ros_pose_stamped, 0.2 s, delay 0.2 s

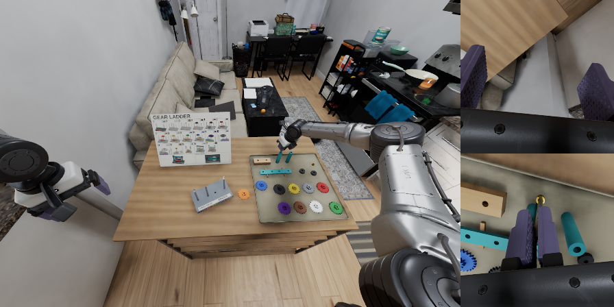R 478 -646 114, 25 -6 -97, -23 -97 0, 7. L 585 137 376, 0 0 -100, 0 100 0, 94. Base. Head -40 50. Camera 219 -49 751, 49 -41 -77, -64 -77 0
right_pose: {position: {x: 0.4779, y: -0.6459, z: 0.1143}, orientation: {x: 0.985, y: -0.117, z: 0.129, w: 0.014}}
right_gripper: {position: 0.0065}
left_pose: {position: {x: 0.5852, y: 0.1369, z: 0.3757}, orientation: {x: 0.000, y: -1.000, z: 0.000, w: 0.000}}
left_gripper: {position: 0.0940}
base: {forward: 0.0000, left: 0.0000, turn_left: 0.000}
head: {pan: -0.697, tilt: 0.872}

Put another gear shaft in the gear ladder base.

right_pose: {position: {x: 0.4262, y: -0.6480, z: 0.1145}, orientation: {x: 0.985, y: -0.117, z: 0.128, w: 0.014}}
right_gripper: {position: 0.0000}
left_pose: {position: {x: 0.5851, y: 0.1369, z: 0.3756}, orientation: {x: 0.000, y: -1.000, z: 0.000, w: 0.000}}
head: {pan: -0.696, tilt: 0.872}
